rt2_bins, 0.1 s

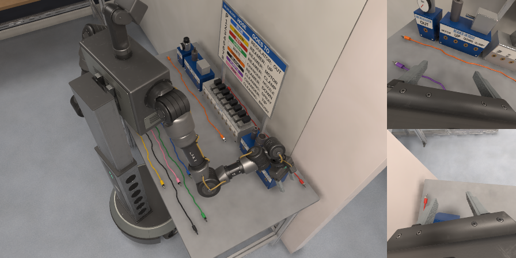R 362 -672 158, 6 -54 -84, -100 -8 -2, 68. L 377 235 119, 81 -5 -58, -7 -100 0, 110. Base. Camera -351 -858 1437, 38 43 -82, 75 -66 0

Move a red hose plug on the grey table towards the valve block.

0 138 125 127 137 127 118 97 128 128 128 128 128 128 0 128 128 128
